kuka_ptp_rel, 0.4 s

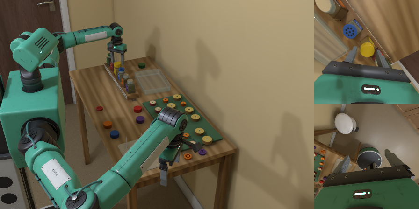R joints 115 69 -95 108 -75 105 -106, 502 -400 285, 0 0 -100, -56 -83 0, 110. L joints 38 88 -36 75 88 -92 -142, 455 759 123, 0 0 -100, -79 61 0, 59. Torso joints 569. Base. Camera 263 -1279 1154, 18 81 -55, 98 -21 1

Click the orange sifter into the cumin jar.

R: PTP_REL {A1 -0.01, A2 -0.08, A3 0.00, A4 -0.05, A5 0.01, A6 0.01, A7 0.03}
L: PTP_REL {A1 2.54, A2 -2.51, A3 2.63, A4 11.87, A5 -1.43, A6 -5.47, A7 15.73}
L: GRIP(55.7)
